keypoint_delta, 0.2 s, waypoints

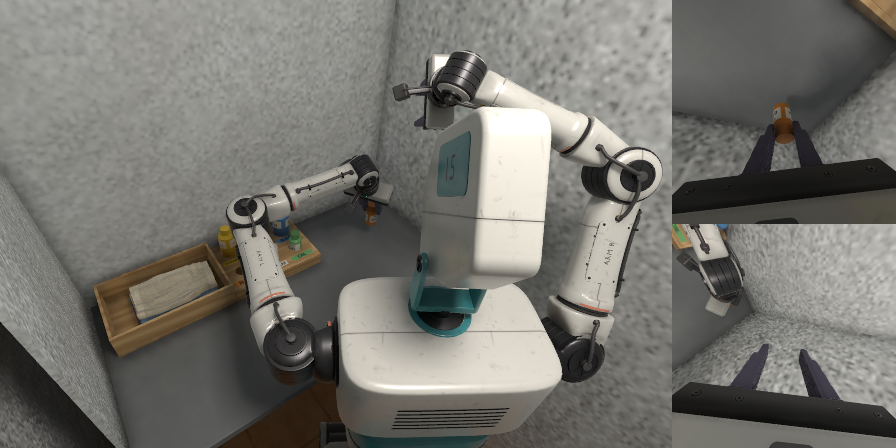R 207 370 822, 0 58 82, -1 -82 58, 57. L 142 739 917, 21 85 49, -92 0 40, 32. Base. Camera 1666, 3 66 75, 100 -4 0

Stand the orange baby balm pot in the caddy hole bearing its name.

R500500500 L478496468488501498484501512 B500500500
